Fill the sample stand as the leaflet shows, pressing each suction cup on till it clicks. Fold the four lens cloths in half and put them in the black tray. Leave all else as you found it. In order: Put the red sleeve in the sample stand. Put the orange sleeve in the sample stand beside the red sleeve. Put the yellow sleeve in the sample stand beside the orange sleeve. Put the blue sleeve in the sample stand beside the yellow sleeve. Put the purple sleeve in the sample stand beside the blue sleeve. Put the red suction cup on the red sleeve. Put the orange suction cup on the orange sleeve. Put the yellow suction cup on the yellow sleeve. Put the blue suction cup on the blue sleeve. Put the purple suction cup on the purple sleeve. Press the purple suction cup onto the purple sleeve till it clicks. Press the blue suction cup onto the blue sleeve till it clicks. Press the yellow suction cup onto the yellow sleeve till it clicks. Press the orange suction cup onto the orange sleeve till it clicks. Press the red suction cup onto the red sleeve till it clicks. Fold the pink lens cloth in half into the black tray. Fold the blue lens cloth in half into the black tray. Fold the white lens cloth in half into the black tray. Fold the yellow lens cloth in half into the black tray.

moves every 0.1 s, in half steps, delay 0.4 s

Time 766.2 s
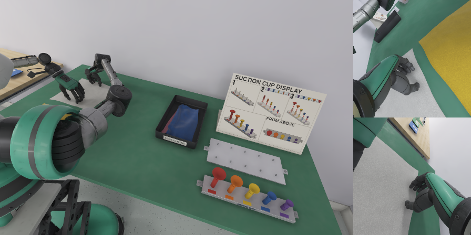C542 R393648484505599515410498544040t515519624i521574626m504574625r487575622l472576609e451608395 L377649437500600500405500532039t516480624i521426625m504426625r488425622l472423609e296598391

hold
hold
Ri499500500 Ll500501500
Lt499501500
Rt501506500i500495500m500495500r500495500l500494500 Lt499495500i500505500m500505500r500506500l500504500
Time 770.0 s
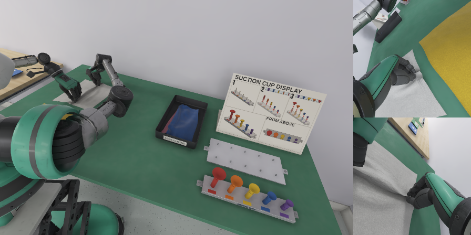C542 R393648484503599514410497544000t515531624i520545624m504544624r487547621l472549609e452608395 L377648438501600499405501531000t516451624i521437625m505455625r488451621l472448610e295598391

R507454495m500499500 L505452496
R508446493t501509498 L508446493e503472501
R508442493 L510442492e504468501
R508442493 L512440492
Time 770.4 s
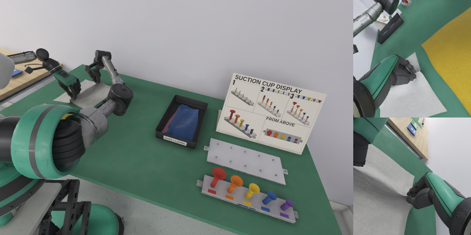C542 R393643484504599514410497544000t515532624i520546624m504545624r487547621l472549609e452606395 L377643438501600499405501531000t516451624i521437625m505454625r488451621l472448610e295596391

R510442492 L512440492
R516446490 L518444490
R525450487 L527448486
R535454485 L536452483
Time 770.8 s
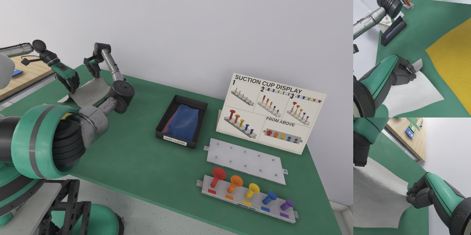C542 R395632482504599514410497544000t515532625i522546624m504545624r487547621l472549609e454602395 L378632437500600500405500531000t516451624i521437625m505454625r488451621l472448610e296591391

R542458481 L543458478e522474503
R544462480 L545460478
R543462478e534482488 L545462478
R536468483 L538468482
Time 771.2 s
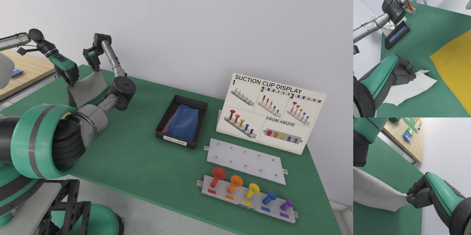C542 R398621481504599514410497544000t515533625i522546624m504544624r487547621l472549609e456598395 L382620435500600500405501530000t516451624i521437625m505454625r488451621l472448610e298586392

R526478489 L527478486499500498500
R513488493 L514488493
hold
R500498500499500498500 L500498500
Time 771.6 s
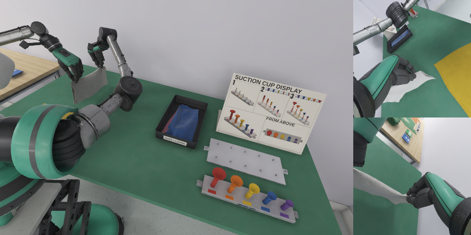C542 R407613477504599514410497544000t515533625i522546624m504544624r487547621l472549609e463595392 L391612430500600500405500531000t516451624i521437625m505454625r488451621l472448610e304581392

hold
hold
hold
hold
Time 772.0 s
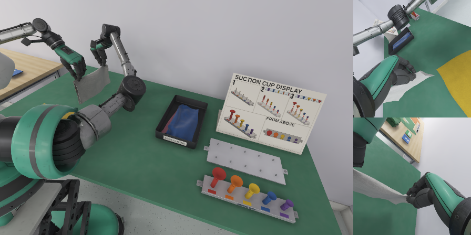C542 R410609475504599514410497544000t515533625i522546624m504544624r487547621l472549609e466594391 L395609429501600499405501531000t516451624i521437625m505454625r488451621l472448610e306580393

hold
hold
hold
hold
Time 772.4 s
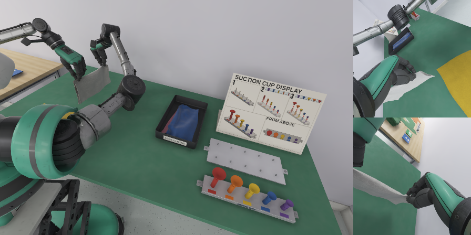C542 R410609475504599514410498544000t515533625i522546624m504544624r487547621l472549609e465593391 L395609429501600499405501531000t516451624i521437625m505454625r488451621l472448610e306580393

hold
hold
hold
hold
